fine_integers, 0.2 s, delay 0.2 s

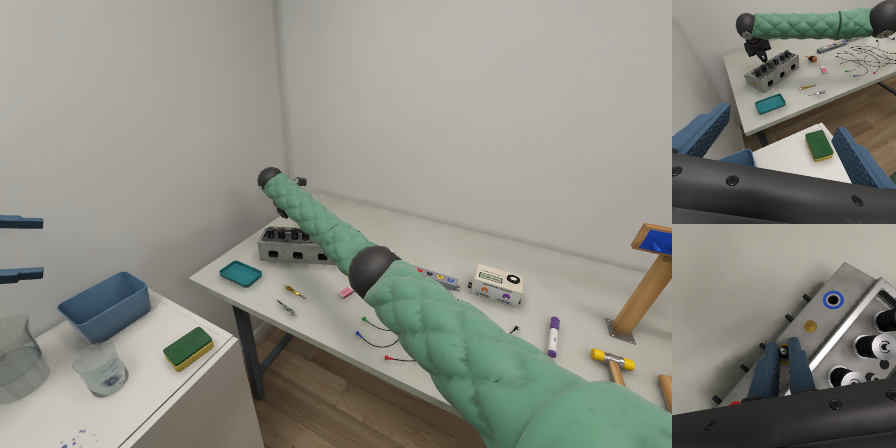R 1088 -94 88, 15 -45 -88, -80 -58 16, 11. L 688 418 329, 45 -81 -39, -88 -33 -33, 110. Camera 153 -12 635, 84 -18 -51, -21 -98 1
108762,-9369,8772,24670,-12069,4864,1113,68754,41756,32852,17678,-15348,14650,11000

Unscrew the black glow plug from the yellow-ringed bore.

108783,-9454,8707,25455,-11196,5034,0,68777,41682,32854,17676,-15360,14658,11000
